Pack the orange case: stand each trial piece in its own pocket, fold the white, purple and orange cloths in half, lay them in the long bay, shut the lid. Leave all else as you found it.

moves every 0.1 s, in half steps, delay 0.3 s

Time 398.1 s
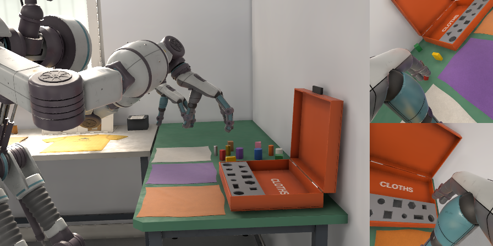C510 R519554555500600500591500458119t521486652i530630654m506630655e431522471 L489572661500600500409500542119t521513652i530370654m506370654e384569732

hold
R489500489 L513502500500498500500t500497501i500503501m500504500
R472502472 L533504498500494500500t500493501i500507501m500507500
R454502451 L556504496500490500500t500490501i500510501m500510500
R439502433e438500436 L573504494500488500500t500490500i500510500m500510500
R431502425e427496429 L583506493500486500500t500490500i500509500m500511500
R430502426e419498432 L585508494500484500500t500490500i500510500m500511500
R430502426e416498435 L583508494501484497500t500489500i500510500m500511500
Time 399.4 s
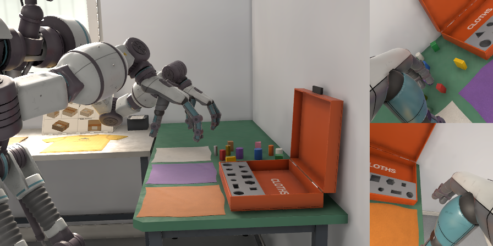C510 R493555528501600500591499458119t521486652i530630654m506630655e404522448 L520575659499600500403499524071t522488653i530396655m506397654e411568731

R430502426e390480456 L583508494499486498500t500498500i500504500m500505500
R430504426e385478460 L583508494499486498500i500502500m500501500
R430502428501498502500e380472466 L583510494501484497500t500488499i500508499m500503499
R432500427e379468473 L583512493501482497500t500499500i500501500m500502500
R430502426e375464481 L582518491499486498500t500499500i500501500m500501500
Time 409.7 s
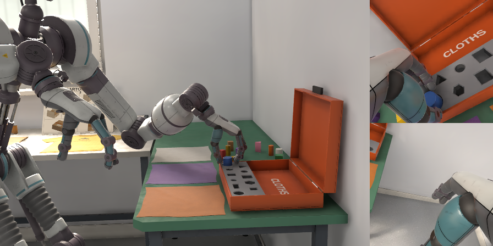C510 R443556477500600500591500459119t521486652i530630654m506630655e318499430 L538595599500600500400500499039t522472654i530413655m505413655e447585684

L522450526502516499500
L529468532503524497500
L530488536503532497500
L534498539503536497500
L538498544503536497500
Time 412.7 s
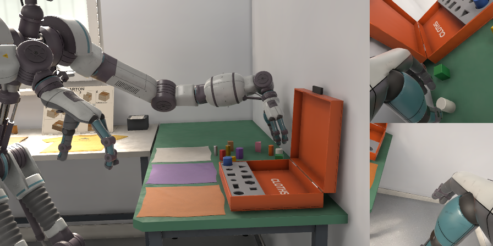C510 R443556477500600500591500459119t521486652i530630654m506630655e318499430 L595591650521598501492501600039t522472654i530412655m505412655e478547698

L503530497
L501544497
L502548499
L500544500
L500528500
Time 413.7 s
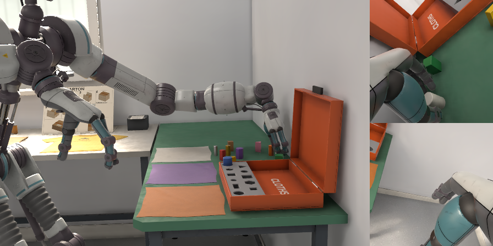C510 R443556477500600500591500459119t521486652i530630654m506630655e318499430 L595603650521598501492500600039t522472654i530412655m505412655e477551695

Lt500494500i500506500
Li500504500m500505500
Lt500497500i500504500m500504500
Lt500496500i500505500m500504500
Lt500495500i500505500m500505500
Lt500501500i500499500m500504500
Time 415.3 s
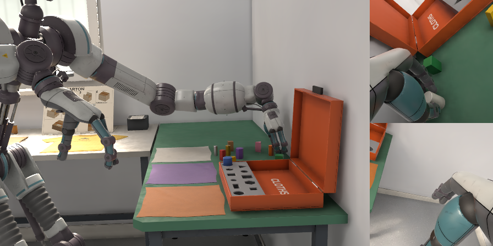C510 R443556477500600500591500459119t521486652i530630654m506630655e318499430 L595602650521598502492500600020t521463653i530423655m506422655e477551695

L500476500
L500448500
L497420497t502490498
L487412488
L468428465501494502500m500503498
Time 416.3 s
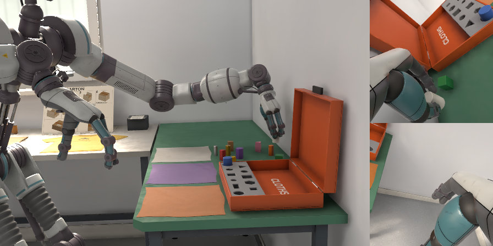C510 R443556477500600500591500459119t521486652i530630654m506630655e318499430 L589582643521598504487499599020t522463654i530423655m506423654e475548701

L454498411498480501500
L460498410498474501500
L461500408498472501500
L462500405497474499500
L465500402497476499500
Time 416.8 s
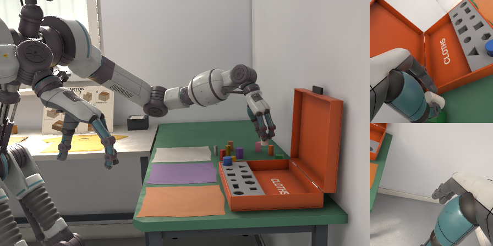C510 R443556477500600500591500459119t521486652i530630654m506630655e318499430 L574580621520598506471500596019t522463653i530423654m506423654e469555703

L466500404500476500500
L466500404500476500500
L465500402499478498500
L465500402499478498500
L466500404499476498500
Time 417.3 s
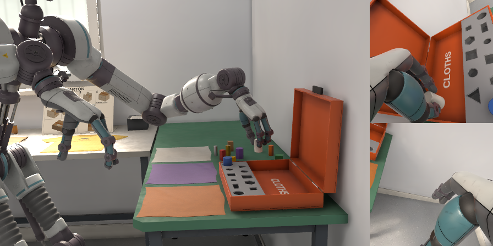C510 R443556477500600500591500459119t521486652i530630654m506630655e318499430 L564580596518598510449501586019t522463653i530423654m506423654e469563692

L466500404497476499500
L464500403498476501500
L464500403500476500500
L465500402501478497500
L466500404499478498500
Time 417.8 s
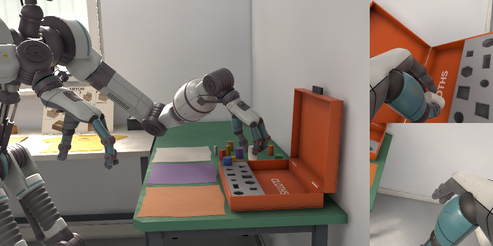C510 R443556477500600500591500459119t521486652i530630654m506630655e318499430 L554580571516598512431503572019t522463653i530423654m506423654e471571672

L466500404500476500500
L466500404500476500500
L466504404499478498500
L469518418499480498500
L476534436502484499500
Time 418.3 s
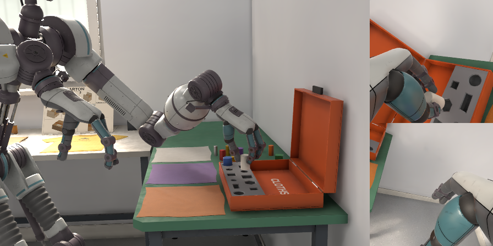C510 R443556477500600500591500459119t521486652i530630654m506630655e318499430 L545580545513598514417503555019t522463653i530423654m506423654e471575646

L487544464502492499500e488508473
L496540489e491508499
L501524502
hold
hold
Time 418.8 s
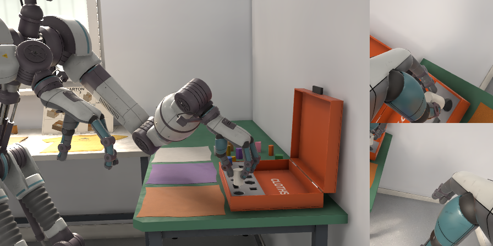C510 R443557477500600500591500459119t521486652i530630654m506630655e318499430 L538586526511598517409503541019t522463653i530423654m506423654e468577627

hold
L501506497
L501510497
L499510498
L500506500
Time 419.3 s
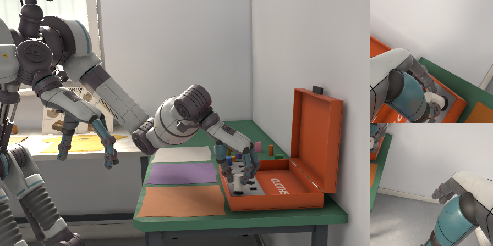C510 R443556477500600500591500459119t521486652i530630654m506630655e318499430 L538589526512598516409504542019t522463653i530423654m506423654e467578628

L500506500
L500508500
L500512500
L500512500
L500512500
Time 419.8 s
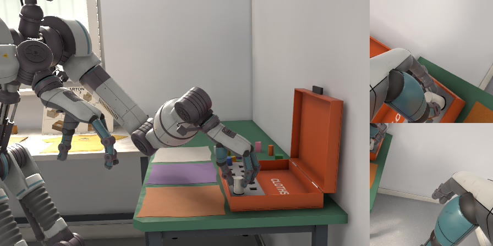C510 R443556477500600500591500459119t521486652i530630654m506630655e318499430 L538591526511598516409504542019t522463653i530423654m506423654e466579628

L500512500
L500510500
L500506500
hold
hold
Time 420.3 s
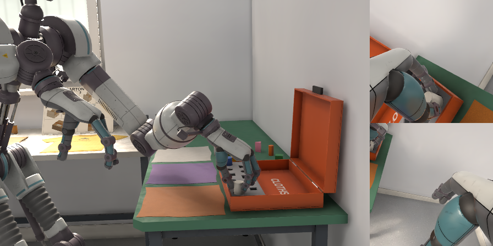C510 R443556477500600500591500459119t521486652i530630654m506630655e318499430 L538594526511598516409504542019t522463653i530423654m506423654e466580628

L500500500
hold
Lt501492498i500506499m500502500
Lt500497500i500502500m500501500
Lt500501500i500500499m500500499
Li500500499m500499500
Lt500501500i500499500m500499500
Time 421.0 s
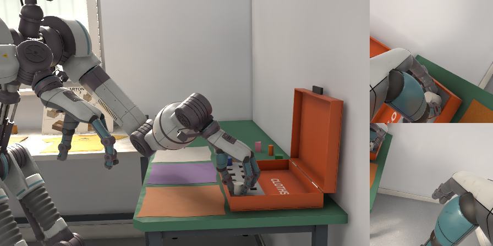C510 R443556477500600500591500459119t521486652i530630654m506630655e318499430 L538595526512598516409504542020t522463653i530423655m506423654e465580628

Li500499500m500498500
Lt500503500i500497500m500497500
Lt500507499i500493500m500493500
hold
Lt500503499
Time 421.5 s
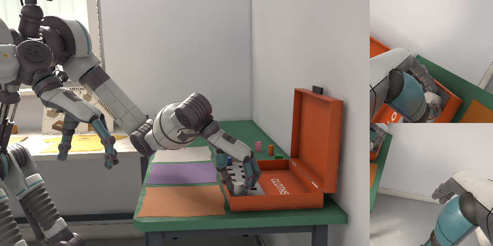C510 R443556477500600500591500459119t521486652i530630654m506630655e318499430 L538595526512598516409504542024t522465654i530421654m505420654e465580628

hold
Lt500499500
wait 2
L500474500t500501500i500499500m500499500
L501448504
L507432525498502501500
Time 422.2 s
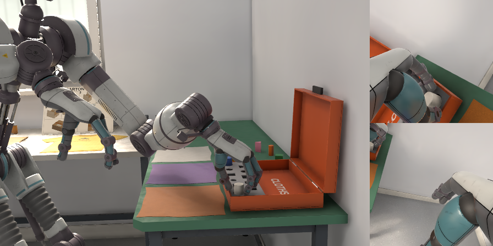C510 R443556477500600500591500459119t521486652i530630654m506630655e318499430 L538595526512598516409504542036t521470653i530414655m505414654e465580628

L515440550499506503500e524482540
L522460577499510503500
L529484594497512503500
L530500602498514505500
L530498602498514505500
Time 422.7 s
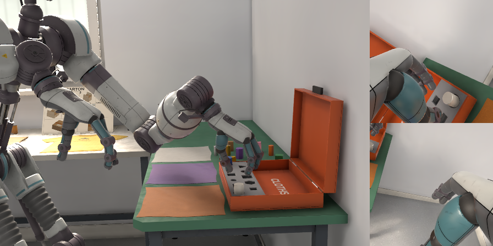C510 R443556477500600500591500459119t521486652i530630654m506630655e318499430 L540582533512598515411504545038t521471653i530413655m505413654e469577631

L529498600497514503500
L529500600497512503500
L532498601498512505500e498484592
L532498601498514505500
L532498601497514503500
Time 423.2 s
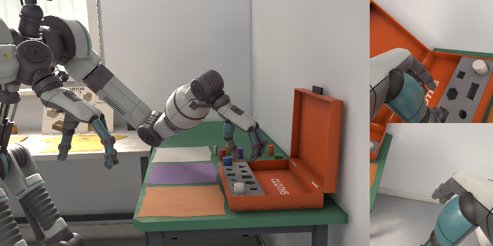C510 R443556477500600500591500459119t521486652i530630654m506630655e318499430 L548581559511599511417502556038t521471653i530413655m505413654e469576655

L529498600497512503500
L529498600498512505500
L529498600498514505500
L531500599497514503500
L533500601497514503500
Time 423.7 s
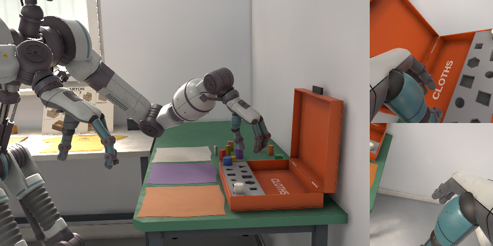C510 R443556477500600500591500459119t521486652i530630654m506630655e318499430 L556580586509599508424501565038t521471653i530413655m505413654e468572679

L535500598498514505500
L536500597498514505500
L538502597497512503500
L538504597497510503500
L542504595499508503500
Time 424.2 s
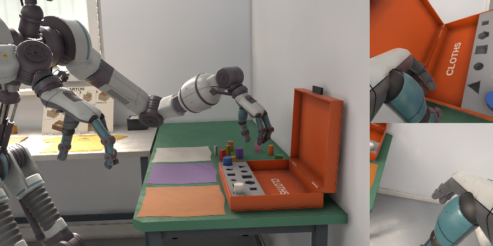C510 R443556477500600500591500459119t521486652i530630654m506630655e318499430 L565580612506600505434500575038t521471653i530413655m505413654e465564697

L544502595499508503500
L546504594499510503500
L547504591497510503500
L547504591497510503500
L547506591499510503500
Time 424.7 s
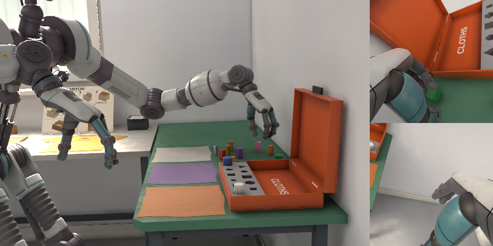C510 R443556477500600500591500459119t521486652i530630654m506630655e318499430 L576581637503600503441500581038t521471653i530413655m505413654e464557706

L546518588499510503500
L540530577499510503500
L525538548
L511536519
L501524504
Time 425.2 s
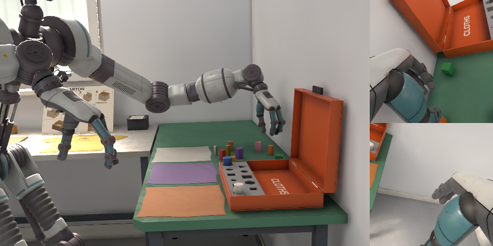C510 R443556477500600500591500459119t521486652i530630654m506630655e318499430 L589585663500600499450501587038t521471653i530413655m505413654e471549706

hold
hold
hold
L502514499
L503530501
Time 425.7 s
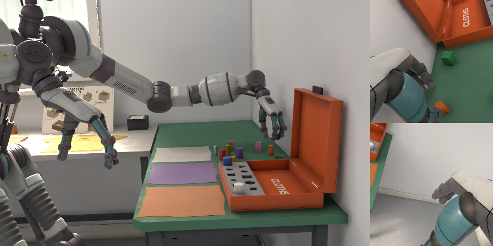C510 R443556477500600500591500459119t521486652i530630654m506630655e318499430 L591590666500600500451500587038t521471653i530413655m505413654e472549705

L502546499
L502550499
L500542500
L500528500
hold
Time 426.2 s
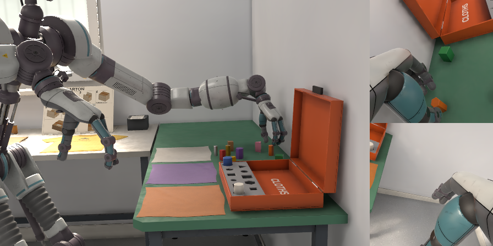C510 R443556477500600500591500459119t521486652i530630654m506630655e318499430 L591597666500600500451500587038t521471653i530413655m505413654e472551703

hold
L500498500
hold
Lt500499500i500502500m500501500
Lt500496500i500505500m500504500
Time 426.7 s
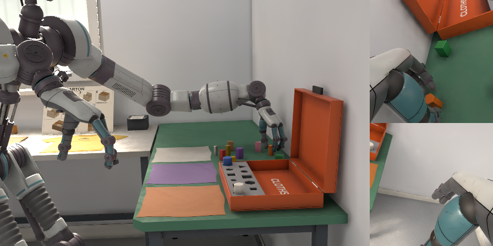C510 R443556477500600500591500459119t521486652i530630654m506630655e318499430 L591602666500600500451500587038t521471653i530413655m505413654e471553702

hold
L500500500t500496500i500505500m500504500
Lt500497500i500505500m500504500
Lt500497500i500505500m500504500
Lt500497500i500505500m500504500
Lt500497500i500505500m500504500
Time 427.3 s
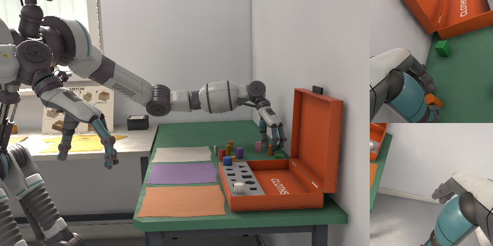C510 R443556477500600500591500459119t521486652i530630654m506630655e318499430 L591602666500600500451500587028t522467653i530419655m505418654e471553702

Lt500497500i500505500m500504500
Lt500497500i500505500m500504500
Lt500499500i500501499m500504500
Lt500501500i500500499m500504500
Lm500504500
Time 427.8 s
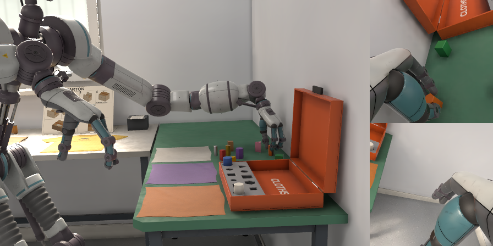C510 R443556477500600500591500459119t521486652i530630654m506630655e318499430 L591602666500600500451500587017t522463653i530426655m506424654e471553702

Lt500499500i499499500m500499500
Lt500495500i499502500m500500499
Lt500493498i500503499
Lt500495499
Lt500495499i500504499m501502500
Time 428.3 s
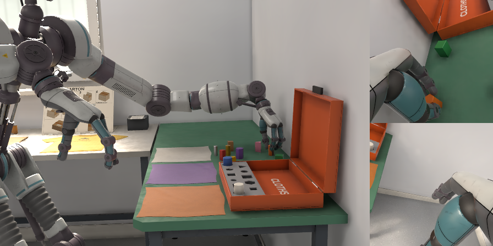C510 R443556477500600500591500459119t521486652i530630654m506630655e318499430 L591602666500600500451500587016t522463653i530426654m505427654e471553702

Lt500495499m501503499
hold
Lt500494499i500504499m500504499
L500496500
L500476500t500493498
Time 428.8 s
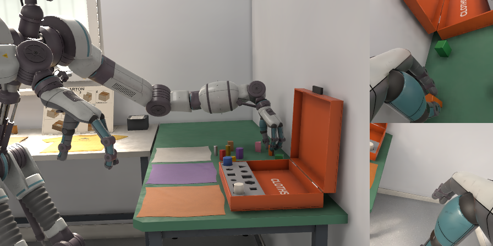C510 R443556477500600500591500459119t521486652i530630654m506630655e318499430 L591602666500600500451500587013t522461653i530428654m506427654e471553702

L500450500
L497424497
L491414488
L475426467501492502500
L457452443501484502500i499504498
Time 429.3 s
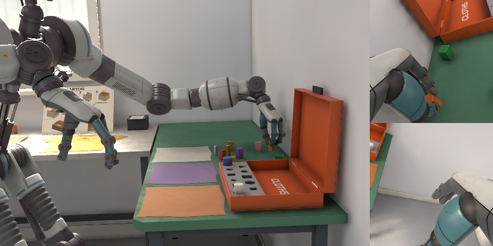C510 R443556477500600500591500459119t521486652i530630654m506630655e318499430 L591595666500600500451500587012t522461653i530428654m506428655e471551703

L445476427500480500500i499504499
L441486424498478501500t500493498
L441494422498478501500t501492498i500505498m500504498
L442496419498480501500t501491498i500506498
L444498419498480501500
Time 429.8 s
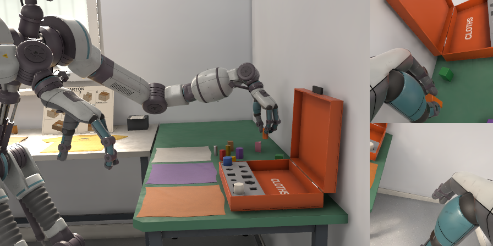C510 R443556477500600500591500459119t521486652i530630654m506630655e318499430 L581581653500600501441499581012t522461653i530428654m506428655e467551709

L448498419498478501500t500491498
L452498422500474500500
L455498425500468500500e489536472
L454500423501466502500e494540462
L452502418501466502500e499542451
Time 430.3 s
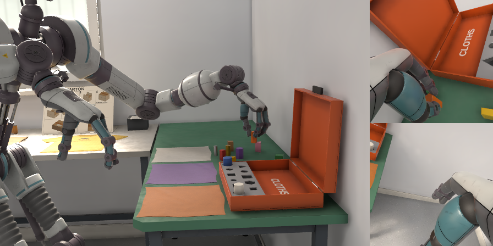C510 R443556477500600500591500459119t521486652i530630654m506630655e318499430 L566580631500600500425500567012t522460653i530429654m505428654e459558711

L454500417500464500500
L451500416500464500500
L451500414502466499500
L451500414502466499500
L452500413503464501500
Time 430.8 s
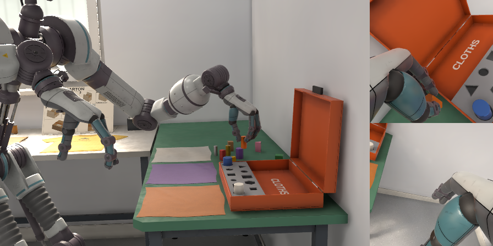C510 R443556477500600500591500459119t521486652i530630654m506630655e318499430 L554579611500600500408500539012t522460653i530429654m505428654e458568700

L454504417503466501500
L461522431503474501500
L474540452503482501500
L487546477503490501500
L495540493
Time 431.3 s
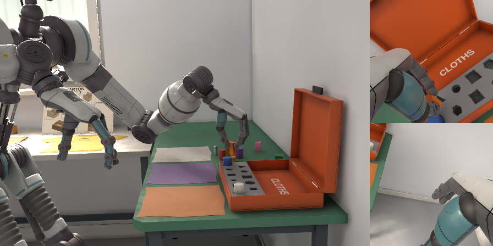C510 R443556477500600500591500459119t521486652i530630654m506630655e318499430 L541580589501600500400501509011t522460653i530429654m505428654e460579679

L498524501
L500508500
hold
hold
L503506501
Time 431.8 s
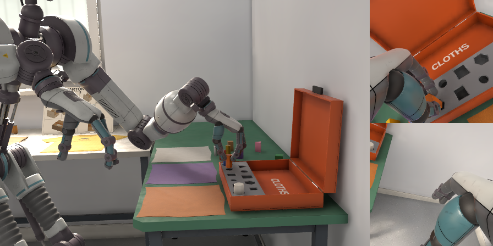C510 R443556477500600500591500459119t521486652i530630654m506630655e318499430 L538589584500600501400500502011t522460653i530429654m505428654e456583673

L503510501
L501512502
L500512500
L500512500
L500512500
L500514500
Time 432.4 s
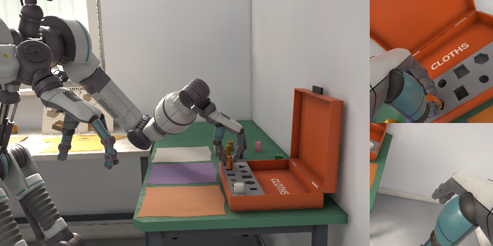C510 R443556477500600500591500459119t521486652i530630654m506630655e318499430 L538591584500600501400500502011t522460653i530429654m505428654e455584673

L500514500
L500510500
L500506500t499491497
L500504500
hold
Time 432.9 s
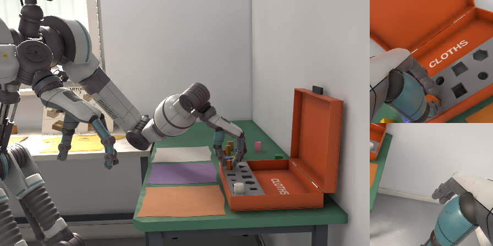C510 R443556477500600500591500459119t521486652i530630654m506630655e318499430 L538594584500600501400500502011t522460653i530429654m505428654e454585674

hold
hold
Lt500496499i500503499m500502499
Lt500500501i500500501m500501500
Lt500501500i500499500m500499500
hold
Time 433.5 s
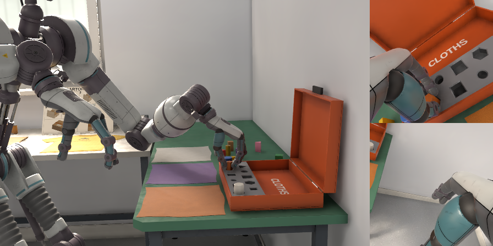C510 R443556477500600500591500459119t521486652i530630654m506630655e318499430 L538595584500600501400500502011t522460653i530429654m505428654e454585674

Lt500500499i500499499m500499499
Lt500501500i500498500m500498500
Lt500505500i500494500m500494500
Lt500508500i500488500m501489500
Lt500506500i500491500
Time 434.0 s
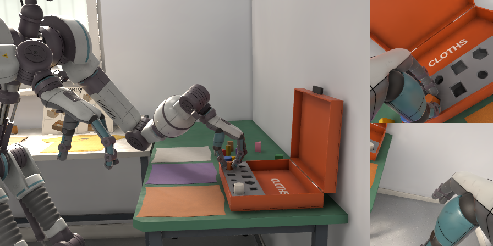C510 R443556477500600500591500459119t521486652i530630654m506630655e318499430 L538595584500600501400500502015t522462653i530428654m505427654e454585674

Lt500502500m500495500
hold
hold
hold
hold
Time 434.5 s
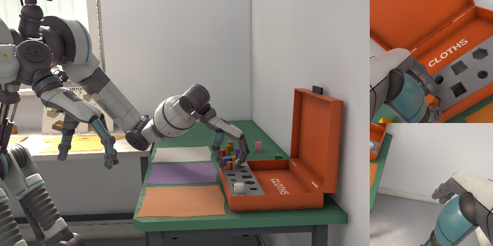C510 R443556477500600500591500459119t521486652i530630654m506630655e318499430 L538595584500600501400500502032t521469653i530416654m505415654e454585674

L500474500t500504500i500495500m500496500
L500448504t500506500i500493500m500494500e522484500
L504434526e523476517
L506442555
L510464584500498500500
L509488599
L510502605
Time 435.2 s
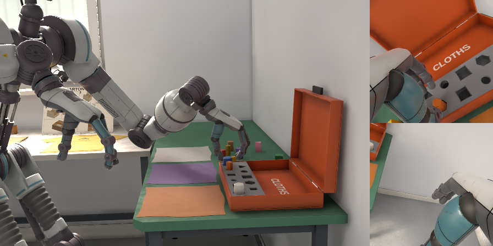C510 R443556477500600500591500459119t521486652i530630654m506630655e318499430 L539586586500600501400500502043t521474653i530410654m505410654e457582675

L511500605500498500500
L511500605e466476581
L513502604500498500500e466474581
L513502604e462474576
L511502605500498500500
